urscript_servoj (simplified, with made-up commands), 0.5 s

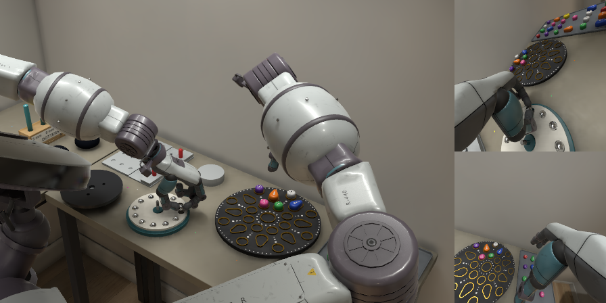R joints 145 28 -88 99 73 -86 72, 791 27 279, 0 0 -100, 100 0 0, 119, tips 21 -14 152, 30 130 154, 6 130 155. L joints -12 112 38 129 68 -47 50, 633 277 33, -7 2 -100, -95 30 8, 1, tips 24 -42 133, 27 -72 135, 9 -55 81. Torso joints 280. Camera 20 -719 962, 51 67 -54, 80 -60 2
right: servoj([2.5307, 0.4809, -1.5346, 1.7294, 1.2761, -1.5067, 1.2535])
right: rq_move(0)
right: set_thumb([0.021, -0.014, 0.152])
right: set_index([0.030, 0.130, 0.154])
right: set_middle([0.006, 0.130, 0.155])
left: servoj([-0.2117, 1.9606, 0.6708, 2.2535, 1.1922, -0.8251, 0.8752])
left: rq_move(253)
left: set_thumb([0.024, -0.042, 0.133])
left: set_index([0.027, -0.072, 0.135])
left: set_middle([0.009, -0.055, 0.081])
set_torso([0.280])

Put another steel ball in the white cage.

left: servoj([-0.2247, 1.9621, 0.6663, 2.2531, 1.1721, -0.8155, 0.8872])
left: rq_move(251)
left: set_thumb([0.024, -0.041, 0.133])
left: set_index([0.027, -0.073, 0.135])
